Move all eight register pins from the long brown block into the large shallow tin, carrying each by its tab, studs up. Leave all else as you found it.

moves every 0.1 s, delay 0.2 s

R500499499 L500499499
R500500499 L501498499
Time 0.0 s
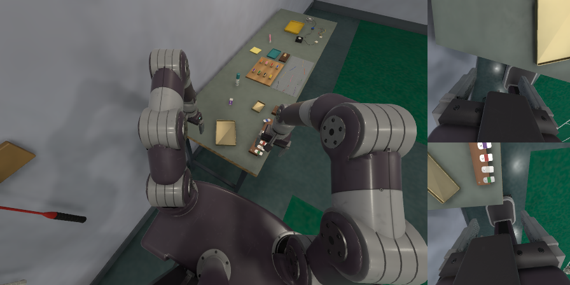C560 R560659334500600500589500454094e558554285 L474684379500600500589500455094e473567343

R501503498e500504500 Le500501498
R501507498e500508500 Le500502497
R501510498e500511500 Le500503495
R500512499e500513500 L500498499e500504494
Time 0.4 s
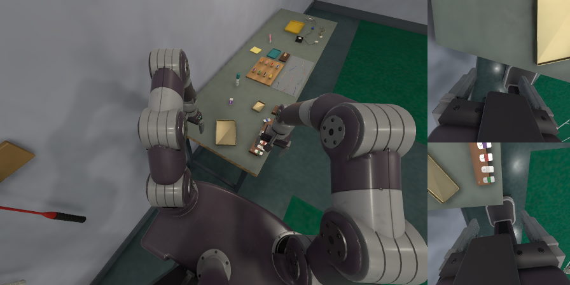C560 R560659333500600500589500454094e558553285 L474683380500600500589500455094e473566343

R500515499e500516500 Le500505492
R500517499e500518500 Le500506491
R501518498e500519500 Le500507491
R501519499e500520501 Le500507491
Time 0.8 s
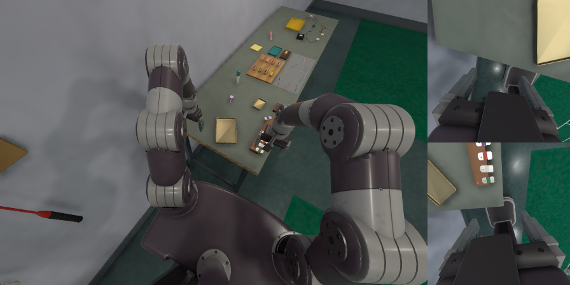C560 R560659334500600500589500454094e558553285 L474676380500600500589500455094e473562340

R500519499e500520501 Le500507492
R500519499e500519501 Le500508492
R500518499e500518501 Le500508492
R501517498e500517500 Le500508492
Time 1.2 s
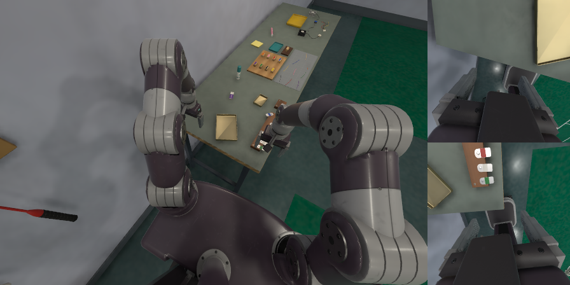C560 R560660334500600500589500454094e558554285 L474668380500600500589500455094e473557336

R501514499e500516499 Le500508493
R500511499e500514498 Le500508494
R500507499e500509499 L500500499e500507496
R500504499e500505500 Le500504498
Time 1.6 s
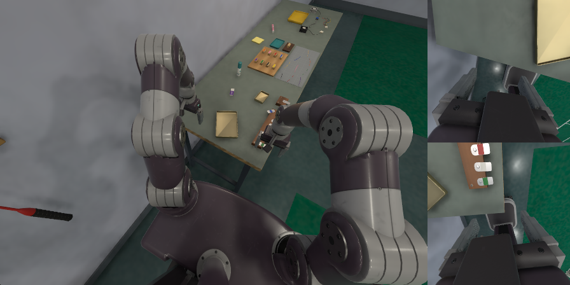C560 R560660334500600500589500454094e558554285 L474661380500600500589500455094e473552332

R501501499
hold
hold
R502504503500486500460
R504509507500473500460
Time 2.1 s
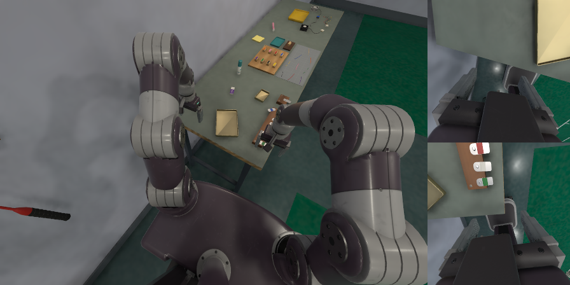C560 R560659334500600500589500454094e558554285 L474659380500600500589500455094e473552331

R506512511500467500460
R507513513501465500472
R507514513501464500500
R507515513500464500500
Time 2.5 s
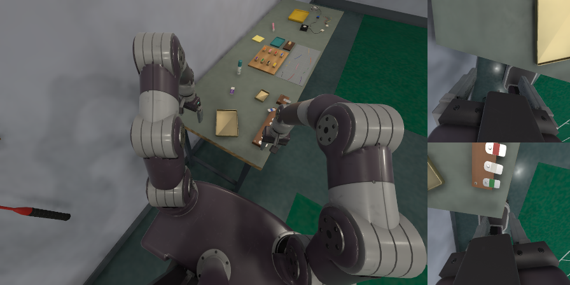C560 R562663338500600500600500492030e560559290 L474659380500600500589500455094e473552331

R507514513500464500500
R507514514501464500500 L501499499
R507514513501464500500
R507513512501465500500
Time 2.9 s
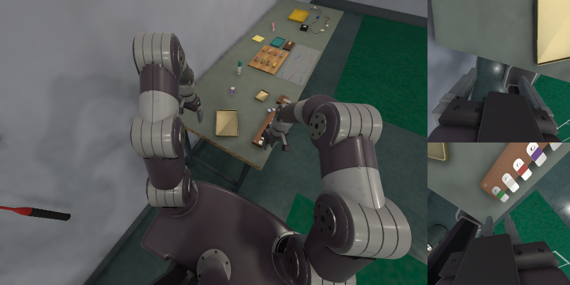C560 R565669343500600499592501539026e561564295 L474659380500600500589500455094e473552331

R505510510501470500500
R504508507501477499500
R502505503501487499500
R501502500
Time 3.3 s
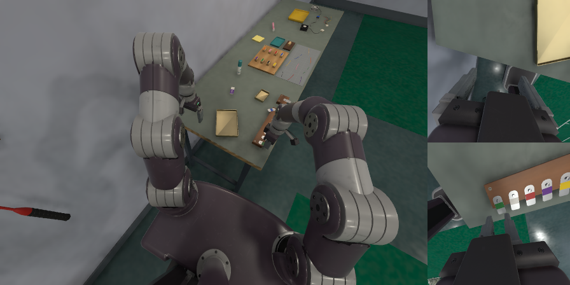C560 R567675349500600499558501581026e563571300 L474659380500600500589500455094e473552331

hold
hold
hold
R500500499
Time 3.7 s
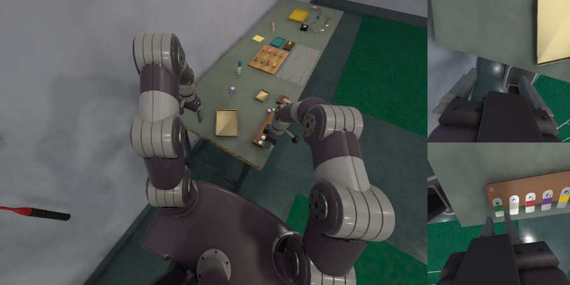C560 R568676350500600500552500585026e563572301 L474659380500600500589500455094e473552331

hold
R500504500
R501509500500499500500
R501510500
R501507499
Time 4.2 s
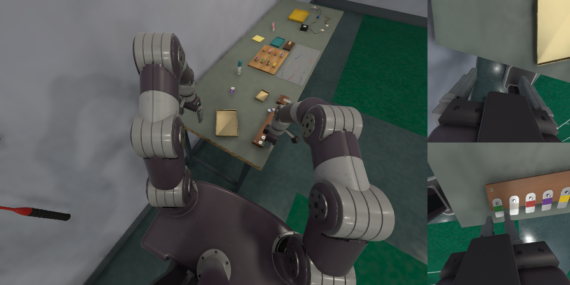C560 R568678350500600500552500585026e563573302 L474659380500600500589500455094e473552331

R500503499
hold
hold
R501499499500500500489
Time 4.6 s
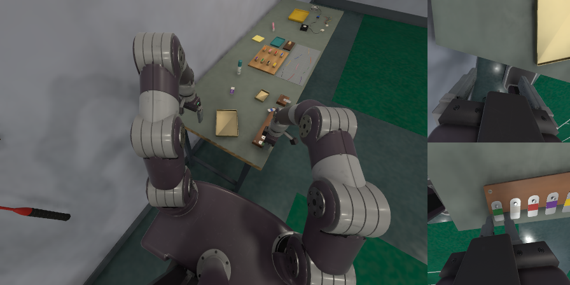C560 R568681350500600500552500586026e563575302 L474659380500600500589500455094e473552331

hold
hold
hold
hold
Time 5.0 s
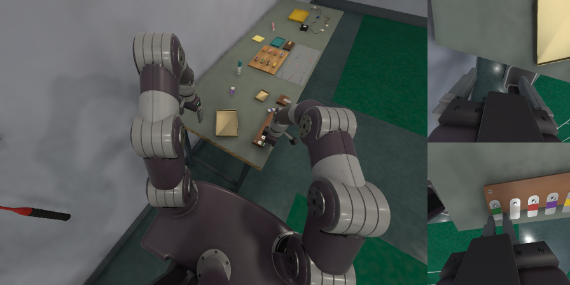C560 R568681351501600500552500586019e563575302 L474659380500600500589500455094e473552331

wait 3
R500499498
hold
R501498498
hold
hold
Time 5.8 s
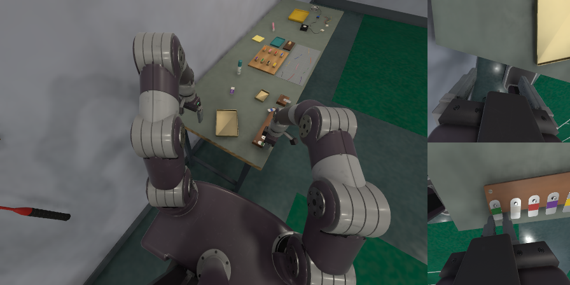C560 R568680350501600500552500586019e563575302 L474659380500600500589500455094e473552331

R500492499
R498485500
R487484505501496500500
R473486511502491500500
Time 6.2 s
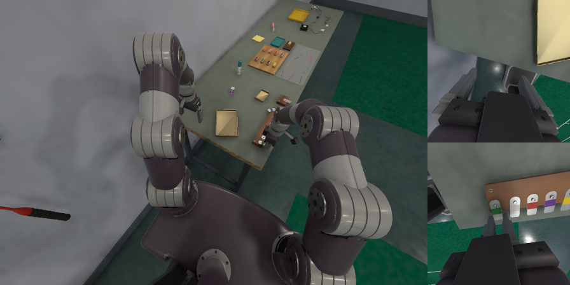C560 R568678350501600500552500586019e563574301 L474659380500600500589500455094e473552331

R462488517502488500500
R456491520502488500500
R455495520502488500500
R455497520502488500500
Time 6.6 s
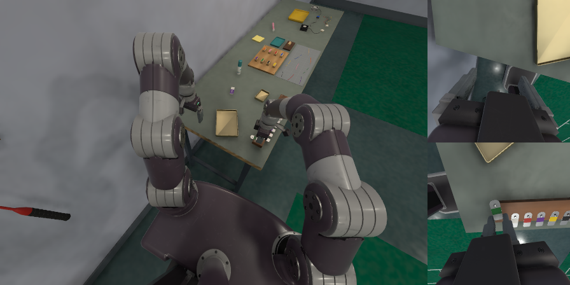C560 R555673356501600502540498592019e557572302 L474659380500600500589500455094e473552331

R454500520503488499500
R454502520503488499500
R454505520502487500500
R456509519502488500500
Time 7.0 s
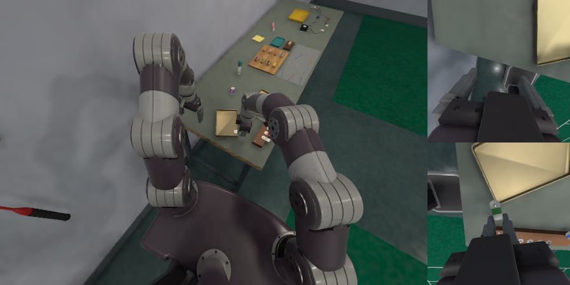C560 R536672365502600505523495597019e546577305 L474659380500600500589500455094e473552331

R465510515503490500500
R476509510503492500500
R488506505
R497503501501499500500
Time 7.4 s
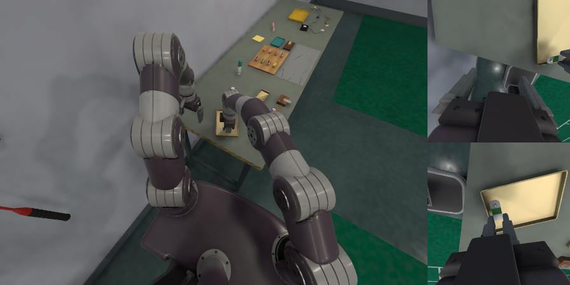C560 R519676373502600508506492599019e536588309 L474659379500600500589500455094e473552331

hold
hold
R502501501500501501500
R504504502500502502500
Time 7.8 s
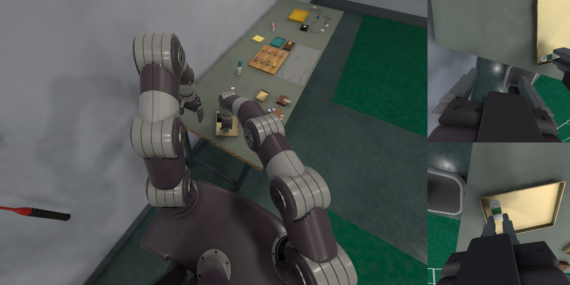C560 R517677374502600509504491600019e534591309 L474659379500600500589500455094e473552331

R503509502
R502512500
R501510499
R500507498500500500510
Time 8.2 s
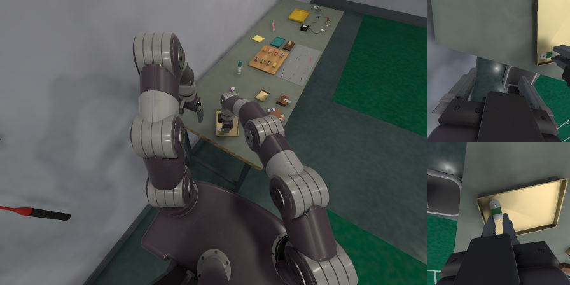C560 R518680375501600509506491599019e535593310 L474659379500600500589500455094e473552331

R500503498500500500506
hold
hold
hold
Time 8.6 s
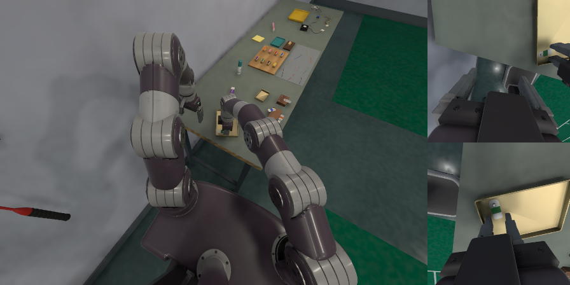C560 R518683375501600508506492599025e535596311 L474659379500600500589500455094e473552331

hold
R500489499
R503481498
R515479494500505501500
R529482489499510501500
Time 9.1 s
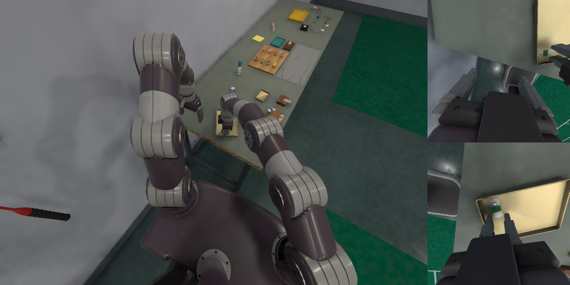C560 R518680375501600509506491599025e535595311 L474659379500600500589500455094e473552331

R541485486498513501500
R547489484497514501500
R550494483497514501500
R551497483497514501500
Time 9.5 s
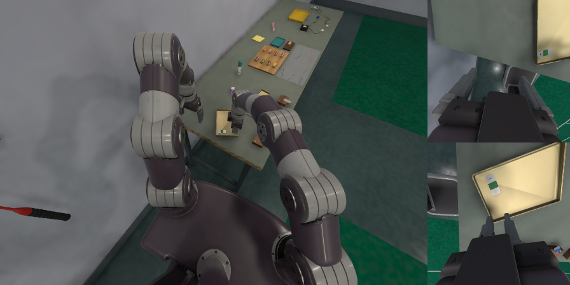C560 R531674371500600507520493598025e541584308 L474659379500600500589500455094e473552331

R551499482497514500500
R551500482498514500500
R551503482498514500500e527492498 Le500502501
R549506483497514500500
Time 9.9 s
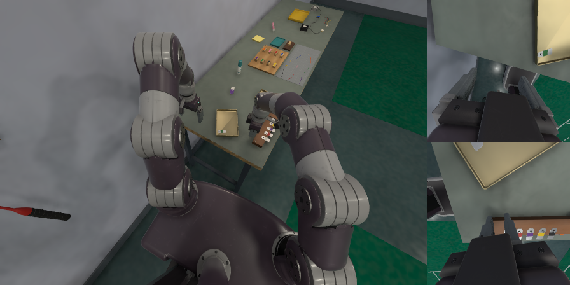C560 R552673364500600504540497592025e553577306 L474659379500600500589500455094e473552331

R539507487498512500500
R527506490498509499500
R514504494499505499500
hold
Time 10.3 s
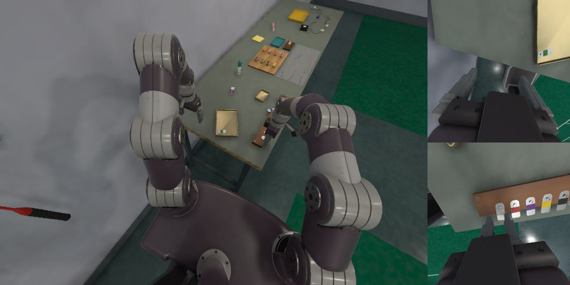C560 R571676358499600501557500582025e564575305 L474660380500600500589500455094e472552331

R501501499
hold
hold
hold
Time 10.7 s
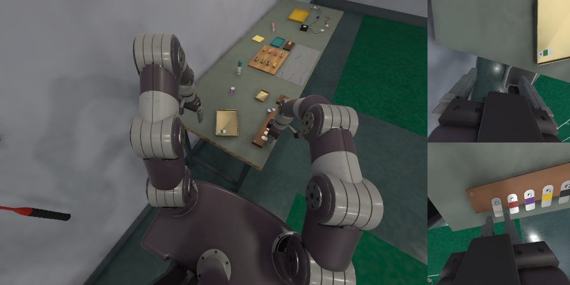C560 R573677357500600500559500581025e566576305 L474659380500600500589500455094e473552331

R500503499
R500507499
R500508499
R500507499
hold
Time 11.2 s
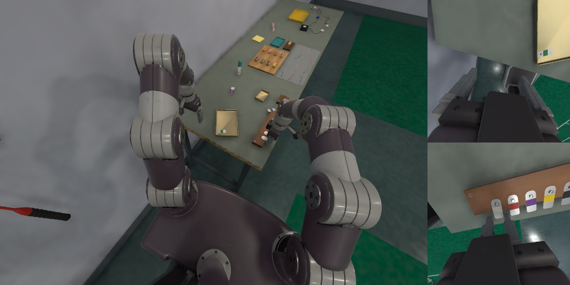C560 R573679358500600500559500581025e566578306 L474659380500600500589500455094e473552331

hold
hold
R500499499500500500490
hold
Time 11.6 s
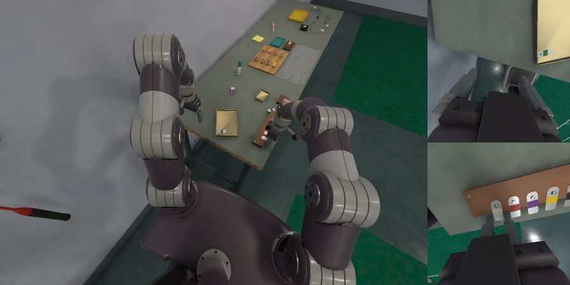C560 R573681358500600500559500581025e566579306 L474659380500600500589500455094e473552331

hold
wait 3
R501492499
R498485500
R486483505501495500500
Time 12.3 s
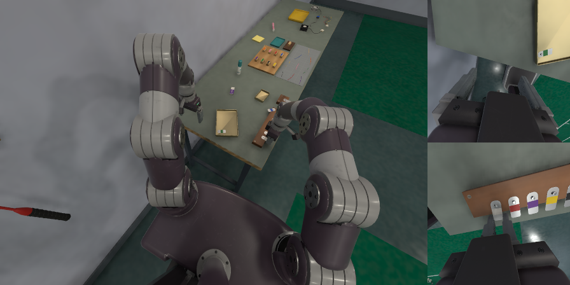C560 R573681358500600500559500581019e565579306 L474659380500600500589500455094e473552331

R471484511503490500500
R459487517504487500500
R453491520504486500500
R450495521504486499500 L500499499
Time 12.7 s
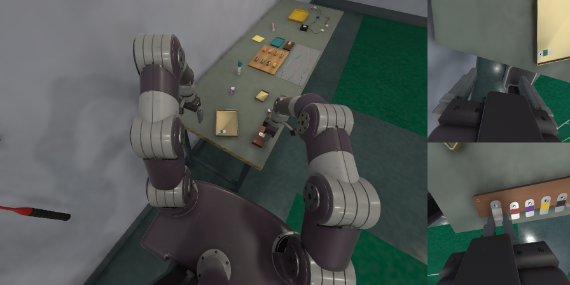C560 R566674360500600502553498585019e562575305 L474659380500600500589500455094e472552331

R450497520504486499500
R450500520504485500500
R450501520504485500500
R450505521505486499500
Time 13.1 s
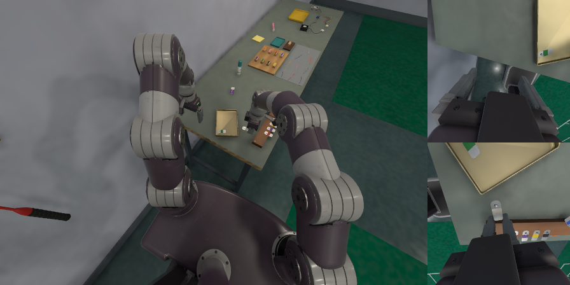C560 R543672371501600508531492595019e547580308 L474659379500600500589500455094e473552331

R452508520505487499500
R462509515504488499500
R474509511503491499500
R487506505502495500500
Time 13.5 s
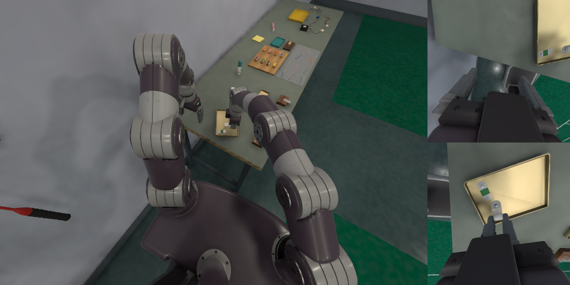C560 R524674379501599513513487598019e539589310 L474659379500600500589500455094e473552331

R497503501
hold
R501500499
hold
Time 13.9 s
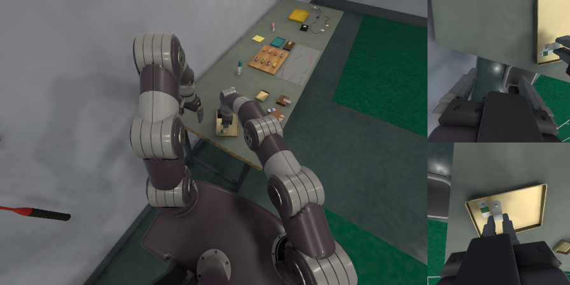C560 R517677382501599515505485599019e535595311 L474659379500600500589500455094e473552330

hold
R501507499501499500500
R502514499
R502513498
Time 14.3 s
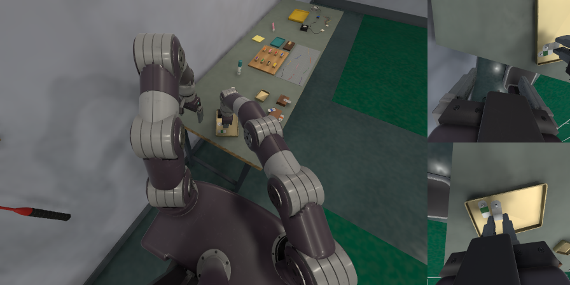C560 R517677382501599515505485599019e535595312 L474659379500600500589500455094e473552331

R501507499500500500510
R500502499500500500506
hold
R500499498
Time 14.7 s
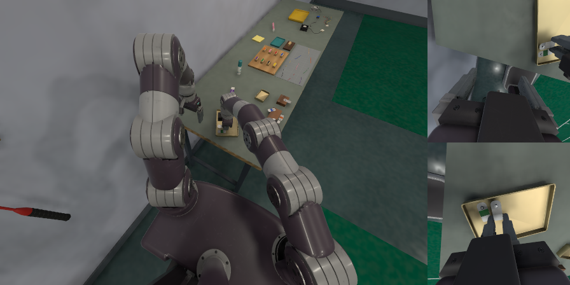C560 R518682382501599515504485599030e535599312 L474659379500600500589500455094e473552331

hold
hold
hold
R501490499
R503481498
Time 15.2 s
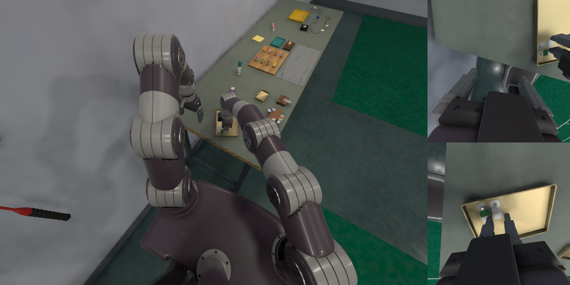C560 R518682382501599516504484599025e535599312 L474659379500600500589500455094e473552331

R516479494499505501500
R532483490497509502500
R545487487496512502500
R552490485496513501500
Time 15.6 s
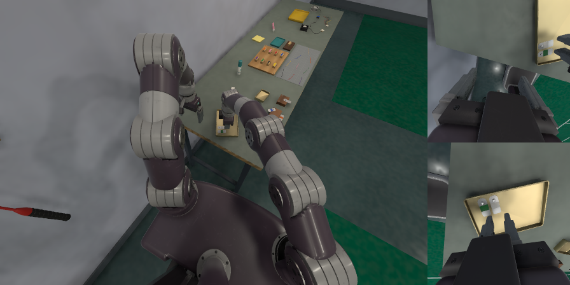C560 R522676381500599515508485599025e539590311 L474659379500600500589500455094e473552331

R555494484496513501500
R555497484496513501500
R555499483495513501500
R555501483495513501500
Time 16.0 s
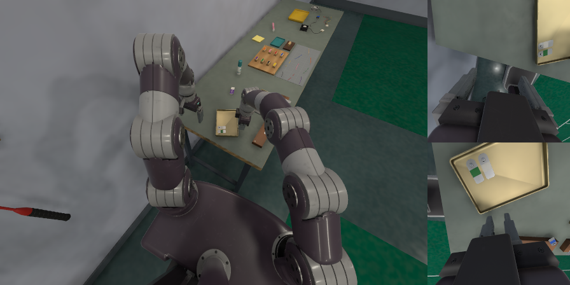C560 R544673375500600510527491596025e551582309 L474659379500600500589500455094e473552331

R556504483496513500500
R554506483496513500500
R543506487496511500500
R529506490497509499500
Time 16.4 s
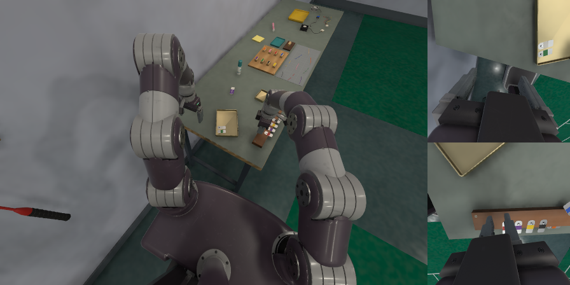C560 R564674369500600504543496590025e561580308 L474659379500600500589500455094e473552331

R515505495
R505502498
R501500499500500500500
hold
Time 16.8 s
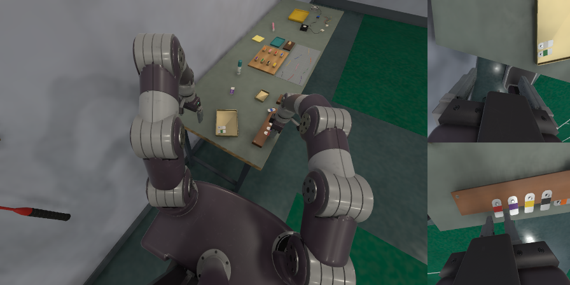C560 R577676365500600500554500584025e568582308 L473659379500600500589500455094e472552331

hold
R500503499
R500507499500499500500
R500509499
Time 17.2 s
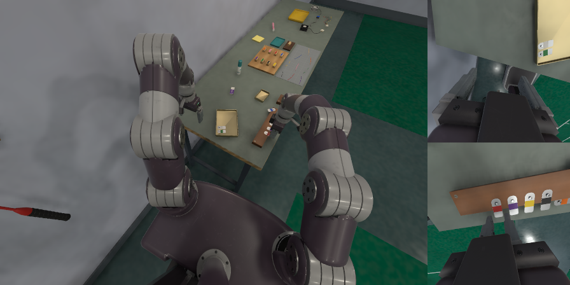C560 R577677365500600500554500584025e568582309 L474659379500600500589500455094e472552331

R500507499
R500504499
hold
hold
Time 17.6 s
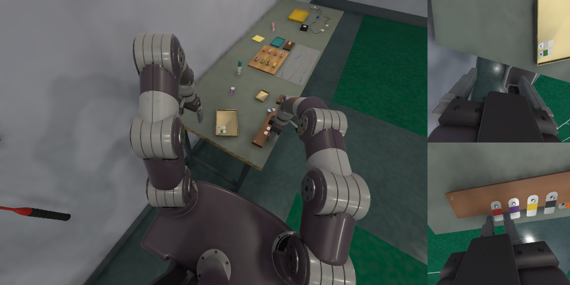C560 R577680366500600500553500585025e568585309 L474659379500600500589500455094e472552331

R501499498500500500490
hold
hold
R500498499
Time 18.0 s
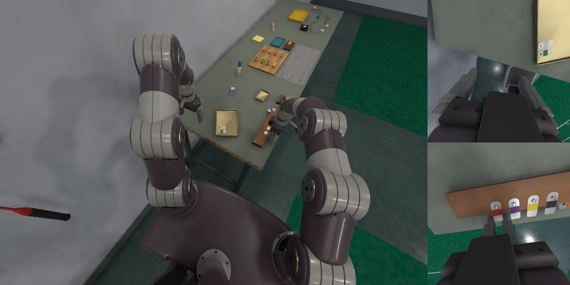C560 R577681365500600500553500585019e568585309 L474659379500600500589500455094e473552331

hold
R500499499
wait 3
R500492499
R498485499500499500500
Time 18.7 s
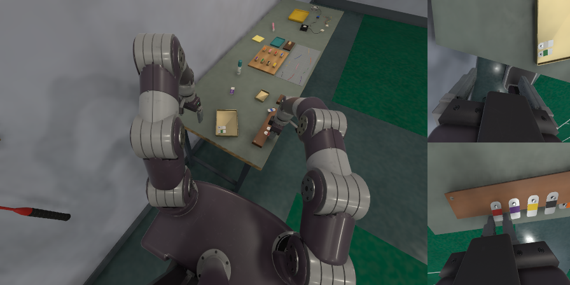C560 R577681366500600500553500585019e568585309 L474659379500600500589500455094e472552331

R484482502501494500500
R468484505501489500500
R456487508501486500500
R449492509502486501500
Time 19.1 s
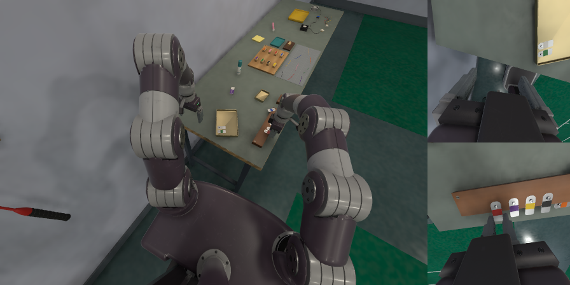C560 R574676366500600501550499587019e566582308 L473659379500600500589500455094e472552331

R446497509502485501500
R445500509502485501500
R446503509502485501500
R448507508502485501500
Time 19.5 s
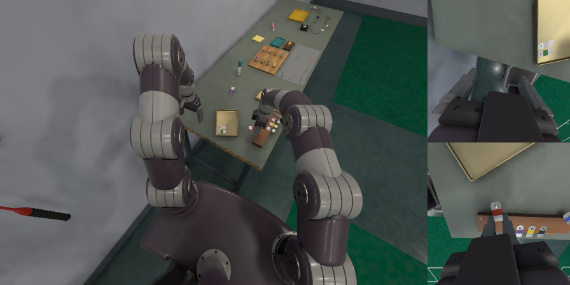C560 R554672370500600503530498595019e555581309 L474659379500600500589500455094e473552331

R459510507502487500500
R472510504502491500500
R486507502501495501500
R496503500
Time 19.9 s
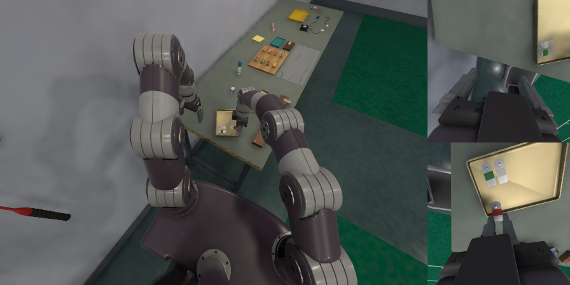C560 R532675374500600504509496600019e543587311 L474659379500600500589500455094e473552331

hold
R501500498
hold
hold
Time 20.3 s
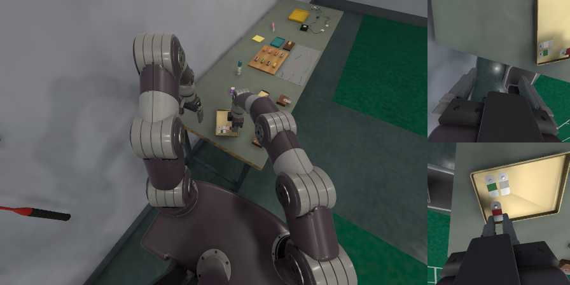C560 R528677375499600505505495600019e541590311 L474659379500600500589500455094e473552331

R501507499500499499500
R502515499500499498500
R501514499
R500507499501500500510
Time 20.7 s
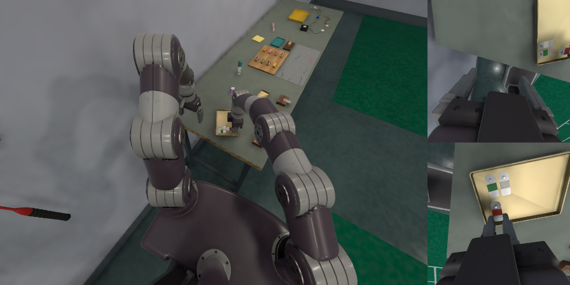C560 R529681375500600505504495600019e541593312 L474659379500600500589500455094e473552331

R500502498501500500506
R501499498
hold
hold
